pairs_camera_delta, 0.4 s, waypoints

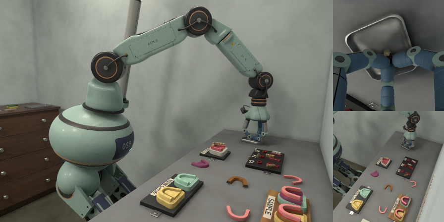R 380 124 951, -1 99 16, 99 4 -14, 2, tips 0 -7 133, 12 7 132, -5 1 132. Base. Camera 1008, 2 -99 -16

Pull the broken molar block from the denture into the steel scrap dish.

position x=+0 y=+0 z=+0 rotation rx=+0.0 ry=+0.0 rz=-0.1 grip=+17 thumb thumb_x=+0 thumb_y=-10 thumb_z=+0 index index_x=+3 index_y=+2 index_z=+0 middle middle_x=-10 middle_y=+7 middle_z=+0
